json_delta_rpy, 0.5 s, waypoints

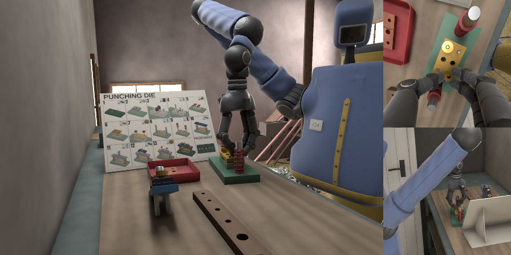R 557 0 92, 0 1 -100, -100 -2 0, 10, tips 0 -17 175, 15 17 177, -15 16 177. Camera 1019 637 281, -43 -89 -15, -90 44 -3

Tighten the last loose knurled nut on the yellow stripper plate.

{"arm": {"position": {"x": -1.1, "y": -2.9, "z": 0.7}, "rotation": {"roll": -0.4, "pitch": 0.1, "yaw": -54.9}, "grip": 0.00, "thumb": {"thumb_x": 0.0, "thumb_y": 23.3, "thumb_z": -11.1}, "index": {"index_x": 0.0, "index_y": -18.6, "index_z": -7.5}, "middle": {"middle_x": 0.0, "middle_y": -18.4, "middle_z": -8.0}}}
